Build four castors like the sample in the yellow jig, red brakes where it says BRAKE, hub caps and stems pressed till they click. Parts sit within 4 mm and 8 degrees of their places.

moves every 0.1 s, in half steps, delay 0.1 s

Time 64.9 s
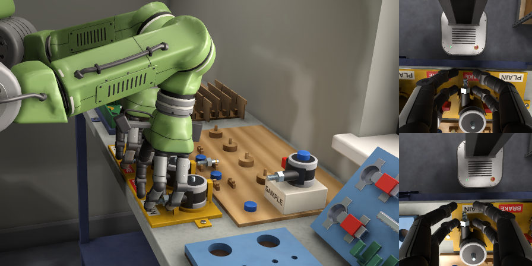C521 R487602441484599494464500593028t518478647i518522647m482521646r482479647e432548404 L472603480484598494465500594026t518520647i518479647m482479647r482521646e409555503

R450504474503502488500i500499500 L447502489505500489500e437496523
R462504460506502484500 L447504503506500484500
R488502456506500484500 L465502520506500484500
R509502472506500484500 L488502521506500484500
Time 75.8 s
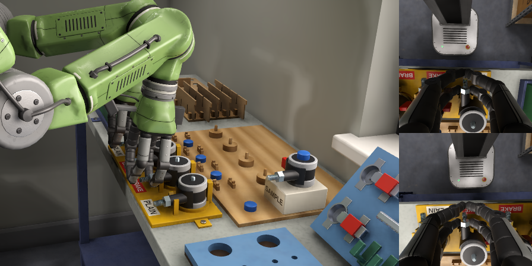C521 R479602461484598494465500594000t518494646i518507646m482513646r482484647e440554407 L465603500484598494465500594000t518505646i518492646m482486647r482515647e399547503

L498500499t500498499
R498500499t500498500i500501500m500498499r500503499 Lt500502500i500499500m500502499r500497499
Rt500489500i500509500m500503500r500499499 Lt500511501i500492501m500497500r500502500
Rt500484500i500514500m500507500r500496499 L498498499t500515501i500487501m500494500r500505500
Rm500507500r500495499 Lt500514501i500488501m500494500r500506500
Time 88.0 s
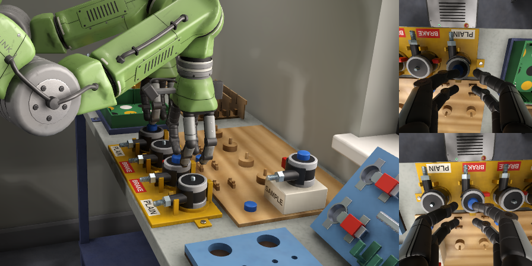C521 R500594467499600502465497594025t518479647i518520642m482521647r482479647e448552415 L483594515501600498465502594023t518521647i518482642m482479647r482521647e409550503

Ri500504508 Li500493509
Li500492509
Ri500505508 Li500491509
Ri500506508 Li500490508
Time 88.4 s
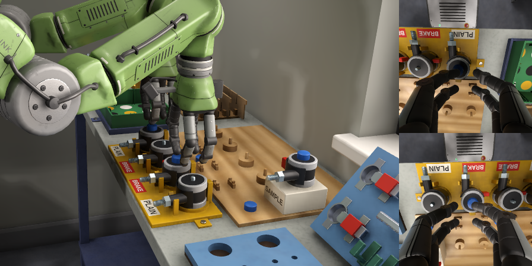C521 R500593467499600503465497594024t518479647i518519644m482521647r482479647e448552415 L483593515501600498465502594022t518521647i518483644m482479647r482521647e410550503

Ri500507507 Li500488508
Ri500508507
Ri500509507 Li500487508
Ri500510507
Li500486507
Ri500511506 Li500485507
Ri500512506
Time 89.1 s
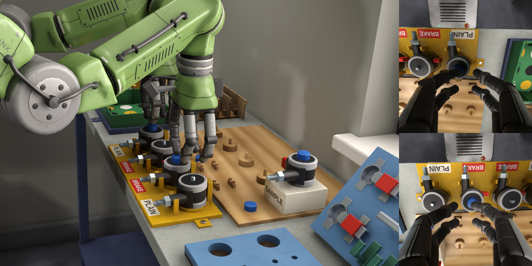C521 R500593467499600503465497594023t518479647i518518646m482521647r482479647e448552416 L483593515501600498465503594023t518521647i518482646m482479647r482521647e410549503

Ri500513506 Li500484507
Li500483507
Ri500514506 Li500482507
hold
Ri500514506 Li500481507
Ri500515505 Li500480506
R502524494t500496500i500520505m500504500r500496500 L497524505t500504500i500475506m500495500r500504500
R502500494i500521505 L497500505i500474505
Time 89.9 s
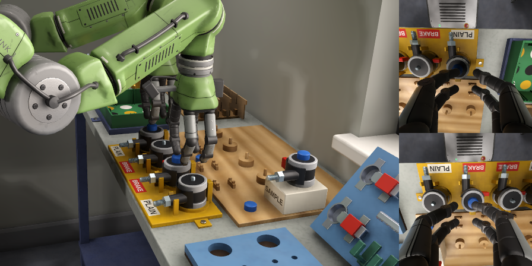C521 R500593467499600503465497594025t518479647i518520646m482521647r482479647e448552416 L482593515501600498465502594024t518521647i518481646m482479647r482521647e410549503

R507488490i500521504r500496500 L505488496i500474505m500496500
R519490482i500519503 L524492482i500477503
R538494465498500499500i500507500 L545496468505500496500i500498499
R552498448499500502500i500491497 L564498454503500495500i500514497
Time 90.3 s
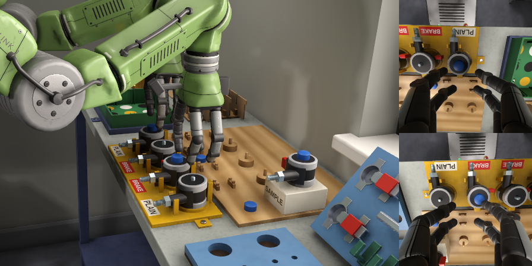C521 R504591464499600500465499594048t518475647i518540651m482525647r482475647e448550415 L486591514500600500465500594053t518525647i518456651m482475647r482524647e411548503

R562500440498500503500i500486496 L577498446502500494500i500517496
R567502439497500505500i500487497 L583500444502500494500i500513497
R562516443497500505500i500493498 L578514448502500494500
R554536452498500503500 L569534454503500492500i500503499
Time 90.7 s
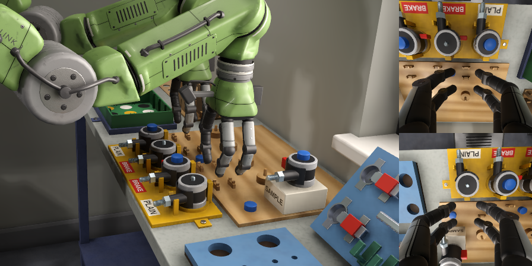C521 R517591452495600499465499594036t518475647i518527647m482525647r482475647e453548417 L502591503503600502465499594036t518525647i518473647m482475647r482525647e424549503

R535550466496500502500 L547548466
R516550484497500501500 L521552483499500494500
R501536496 L502540497
R497518501 L496520502
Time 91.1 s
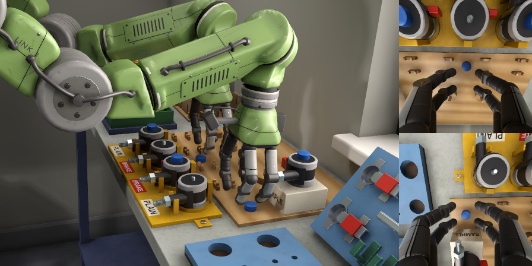C521 R523601446493600498465500594034t518475647i518525647m482525647r482475647e458550417 L511601497505600503465499594034t518525647i518475647m482475647r482525647e432552501

L497504501
R497500501
hold
hold
hold
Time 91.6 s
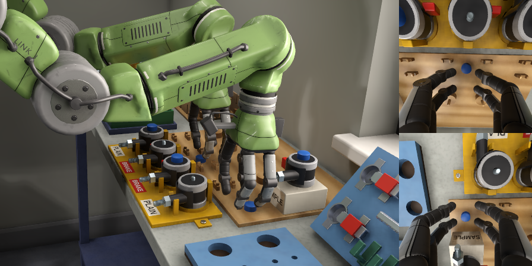C521 R523602446494600498465500594034t518475647i518525647m482525647r482475647e457551417 L511602498506600502465500594034t518525647i518475647m482475647r482525647e431553501

L496500502
hold
L499502502
hold
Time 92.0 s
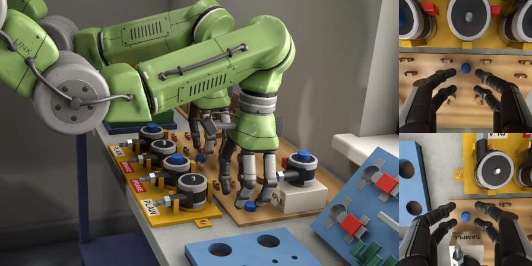C521 R523602446494600498465500594034t518475647i518525647m482525647r482475647e457552417 L510602498506600502465500594034t518525647i518475647m482475647r482525647e431553501

hold
R498516499t500503500i500497500m500497500r500503500 L498512499t500497500i500503500m500503500r500496500
R498528499t500505500i500495500m500495500r500505500 L497526501t500491500i500509500m500509500r500494500
R498524499t500505500m500495500 L497522501t500490500i500511500m500511500
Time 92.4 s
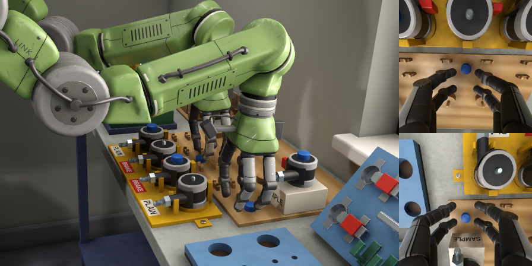C521 R523604446493600497465500594032t518476647i518524647m482524647r482476647e457552417 L511604498506600502465500594032t518523647i518476647m482476647r482523647e431553501

Rt500505500i500495500m500495500r500505500 L497510501t500495500i500505500m500505500r500494500
R497502501t500505500i500495500m500495500r500505500 Li500502500m500505500r500494500
Rt500505500i500495500m500495500r500505500 Lt500496498i500505498m500504498r500495498
Rt500505500i500495500m500495500r500505500 Lt500493498i500509497m500508497r500493497
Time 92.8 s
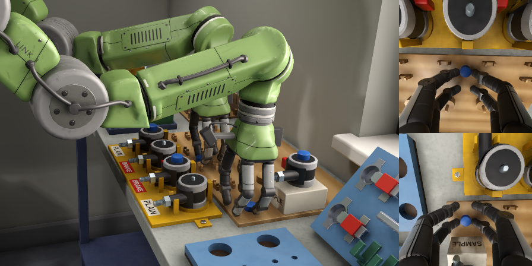C521 R523606446494600498465500594019t518483647i518518647m482518647r482482647e457553417 L511606498506600502465500594020t518518647i518482647m482484647r482516647e430554501

Rt500505500i500495500m500499500r500501500
Rt500505500i500495500 Lt500493498i500510497m500505498r500495498
Rt500505500i500495500r500500499
Rt500505500i500495500
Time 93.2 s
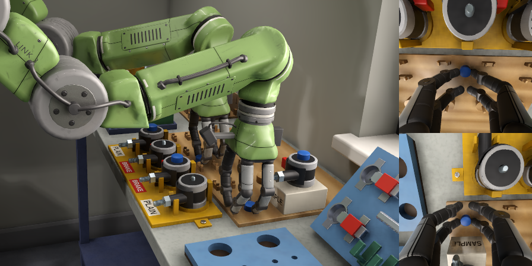C521 R523606446494600498465500594008t518489647i518513647m482518647r482482647e457553417 L511606498506600502465500594018t518516647i518482647m482491644r482510644e430554501

Rt500505500i500495500
Rt500505500i500495500
Ri500495500
R498498499t500502499i500496498m500495499r500505499 L498500499
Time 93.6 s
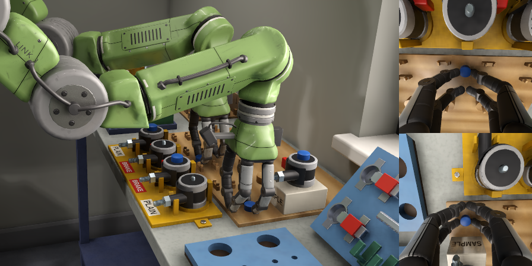C521 R523606446494600498465500594000t518494647i518508647m482518647r482482646e457553417 L511606498506600502465500594018t518516647i518483646m482492644r482509644e430554501

R498484499t500502498i500495497m500494498 L496488499
R497462501i500496497 L492472497
R490438501 L484452494t500495498i500507498m500498501r500503501
R477426502r500505498 L474442492t500496498i500506498m500497501r500504501
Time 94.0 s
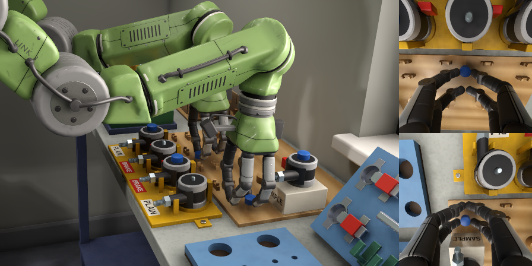C521 R523601446494600498465500594000t518494646i518507646m482517646r482482647e457552417 L510603498506600502465500594018t518516647i518483647m482492644r482509644e430554501

R449442504 L460444488
R425466508e448478480 L451454484t500496499m500498501r500502501e486496500
R412486509 L443472481t500495499i500507498
R414496510 L440486479i500508498m500501500r500498500
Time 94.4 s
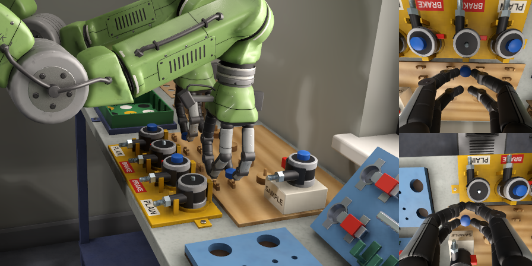C521 R512591447494600498465500594000t518494646i518507646m482517646r482482646e451547415 L502592495507600502465500594018t518517647i518482647m482489645r482513645e425552501

R428502507 L446496483t500494498i500508497m500502499r500497499
R446502505 L462498489t500493498i500509497m500503499r500497499
R472500503 L478500493t500494498i500508498m500501500r500499500
R490500501 Lt500496499i500505499m500498501r500502501
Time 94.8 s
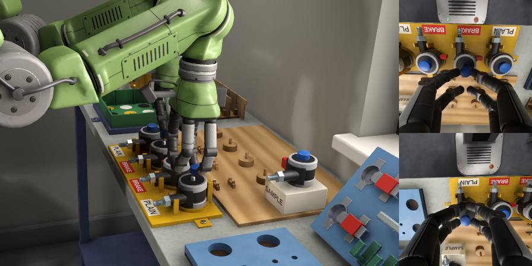C521 R498591449494600497465500594000t518494646i518507646m482517646r482482646e440547409 L492591492507600502465500594018t518516647i518483647m482491644r482510644e416553502

Re497494498 Lt500496498i500506498e497484501
hold
hold
hold
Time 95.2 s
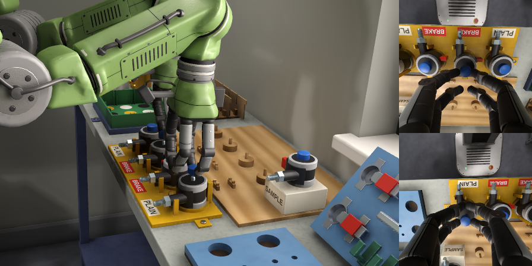C521 R498591449494600498465500594000t518494646i518507646m482517646r482482646e440547409 L492591491506600502465500594018t518516647i518482647m482489645r482512645e415551502

hold
hold
R498504503499500502500 L498506499
R496510502498500503500 L498510499
R496514502 L498512499
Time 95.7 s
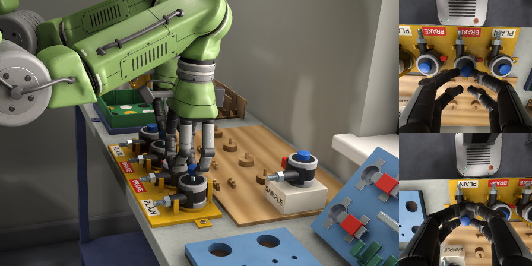C521 R498591449493600497465500594000t518494646i518507646m482517646r482482646e440547409 L491591491506600502465500594018t518516647i518482647m482489645r482512645e415552502

R497512501 L497512501
R497510501 L497510501
R498506499 L500506500
R498504499 L498504499
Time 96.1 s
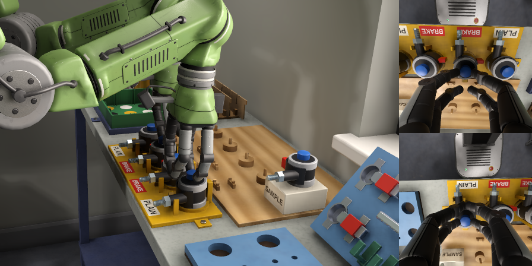C521 R498594449492600497465500594000t518494646i518507646m482517646r482482646e440548409 L491594491506600502465500594018t518516647i518482647m482489645r482512645e414553502

hold
L497500501
hold
Lt500497499i500504499
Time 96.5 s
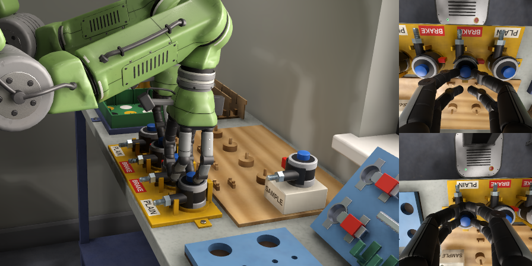C521 R498594449492600497465500594000t518494646i518507646m482517646r482482646e440548409 L491594491506600502465500594018t518516646i518482647m482489645r482512645e414553502

Rt500498500i500501499m500497499r500503499 Lt500499500i500502500
Rt500490500i500508500m500501500r500499500 L498498499t500501500i500499500
Rt500486500i500513500m500504500r500497500 Lt500502500i500499500m500498500r500502500
Rt500487500i500512501m500504500r500497500 Lt500502500i500498500m500497500r500503500
Rm500504500 Lt500502500i500497500m500496500r500504500
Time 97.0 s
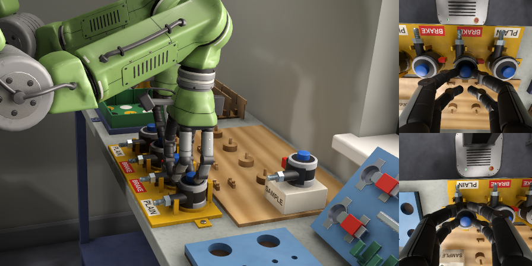C521 R498594449492600497465500594011t518486646i518513646m482518646r482481646e440548409 L491594491506600502465500594021t518518647i518481647m482489645r482512645e414553502

R497498501m500502500 Lt500503500
Lt500502500i500499500m500494501r500505501
Lr500505501
R500498500 Lm500495501
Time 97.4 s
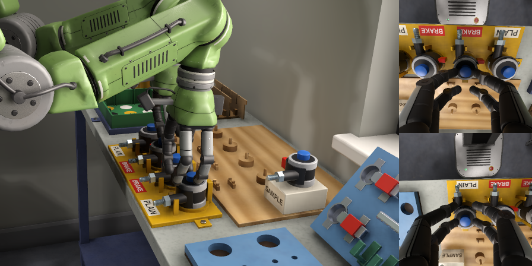C521 R498594449492600497465500594025t518479646i518520646m482521646r482479646e440548409 L491594491506600502465500594026t518521647i518479647m482484645r482516645e414553502

hold
hold
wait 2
R498498499
R498494499 L497494501
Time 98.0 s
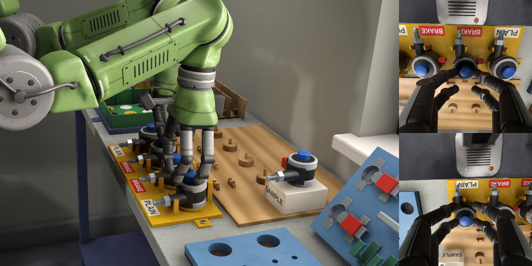C521 R498594449492600497465500594026t518479646i518520646m482521646r482479646e440548409 L491594491506600502465500594026t518521647i518479647m482480646r482520646e414553502

R498490499 L497488501
R497484493503500495500 L497482505501500503500
R500482486504500491500 L496480509498500506500
R504486476504500491500 L492486519498500506500
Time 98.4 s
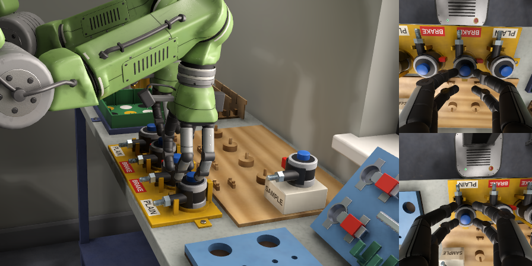C521 R498592449493600497465500594026t518479646i518520646m482521646r482479646e440547409 L491592492506600502465500594026t518521647i518479647m482480646r482520646e415552502

R506496473503500492500 L491494525498500506500
R505506482502500494500 L492506519498500506500
R502514494501500496500 L496516509
R499528497 L498528503499500502500
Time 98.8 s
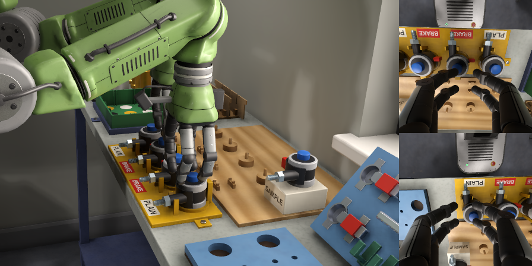C521 R499591444499600500465500594026t518479646i518520646m482521646r482479646e436548406 L490591496501600501465500594026t518521647i518479647m482480646r482520646e415550502

R499538497 L498538503
R499536494m500501502 L497538505
Li500498503
Rm500502505 Li500497505
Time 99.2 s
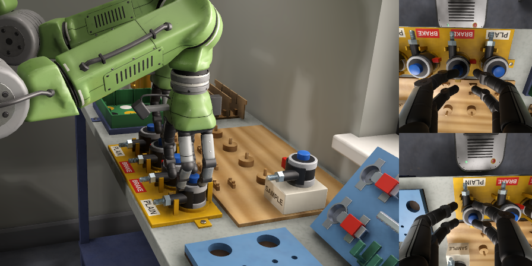C521 R499594445502600502465498594026t518479646i518520646m482520642r482479646e435550406 L490593495502600498465502594024t518521647i518481643m482480646r482520646e416551502

Rm500503506 Li500496506
Rm500503507 Li500496507
Li500495508
R502524494t500496500i500505500m500509507r500496500 L496526507t500503500i500491508m500496501r500504501
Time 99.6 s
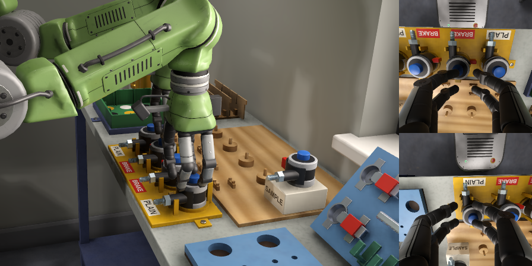C521 R499594445502600503465498594026t518479646i518520646m482519643r482479646e435551406 L490594495501600497465503594024t518521647i518481642m482480646r482520646e416552502

R502506494t500490500i500511500m500517507r500490500 L496506507t500509500i500483508m500490501r500510501
R501484496t500485500i500516500m500526506r500485500 L496484507t500514500i500474506m500485500r500515500
R498470496t500483500i500518500m500535503r500482500 L493466503t500517500i500466503m500482500r500518500
R492460497497500501500t500487500i500514500m500530499r500486500 L488446499504500498500t500514500i500466498m500485500r500515500
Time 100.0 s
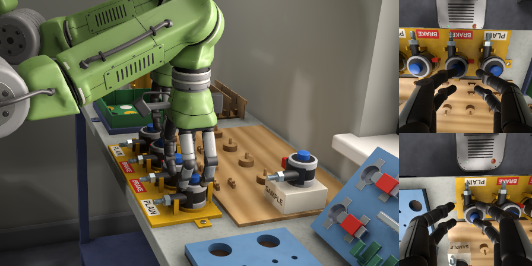C521 R499592444501600502465499594043t518470646i518529647m482528648r482471647e435550406 L489592496500600499465501594039t518529647i518474649m482472647r482528647e416550502

R482446495501500496500m500506497 L472424503504500493500i500492497r500510500
R474434492501500491500m500494497 L452412507506500492500i500505497
R469430489502500489500m500490498 L426426511504500491500i500511499
R464436488504500491500 L411452515503500492500i500507499
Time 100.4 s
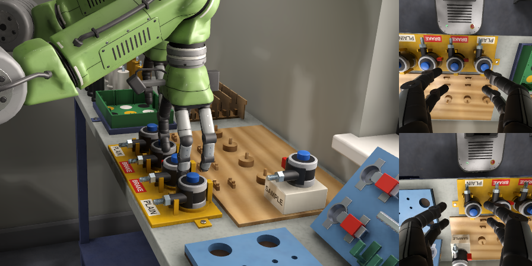C521 R497581443503600501465500594069t518457646i518542647m482549647r482458647e433545404 L485578497504600501465500594076t518542647i518450647m482458647r482542647e411543503

R464456488502500494500 L418480515503500495500
R469478489 L436494513
R483494493 L464502507
R495500497
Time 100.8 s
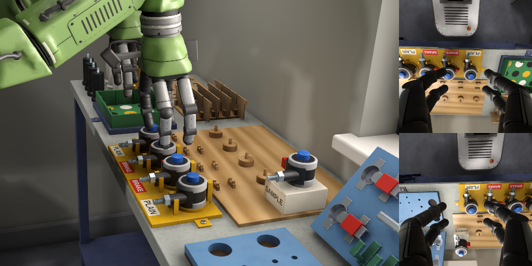C521 R490571440509600503465500594070t518457646i518543646m482544646r482457646e426540400 L469571500509600503465500594070t518543647i518457647m482457647r482543647e394541504

Re495494497 Le493482500
hold
hold
hold
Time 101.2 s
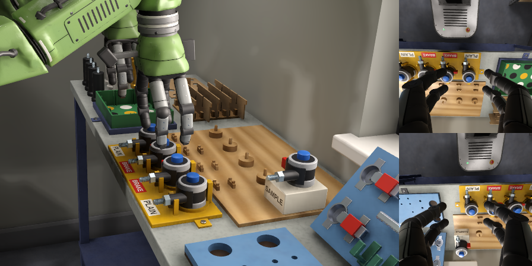C521 R489571440508600503465500594070t518457646i518543646m482544646r482457646e425539399 L467571500508600503465500594070t518543647i518457647m482457647r482543647e391538504

hold
hold
hold
hold
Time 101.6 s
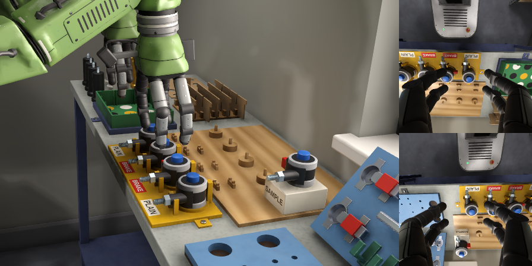C521 R489571440508600503465500594070t518457646i518543646m482544646r482457646e425539399 L467571500508600503465500594070t518543647i518457647m482457647r482543647e391538504

hold
hold
hold
hold
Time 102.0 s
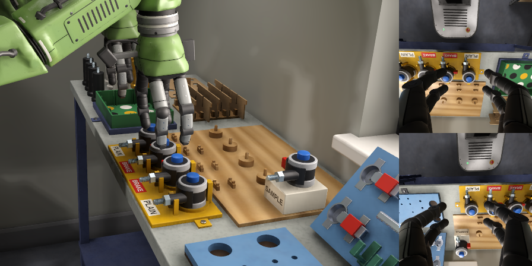C521 R489571440508600503465500594070t518457646i518543646m482544646r482457646e426539399 L467571500508600503465500594070t518543647i518457647m482457647r482543647e391538504

hold
hold
hold
hold
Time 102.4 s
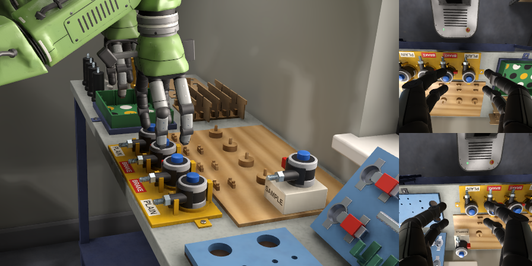C521 R489571440508600503465500594070t518457646i518543646m482544646r482457646e426539399 L467571500508600503465500594070t518543647i518457647m482457647r482543647e391538504

done
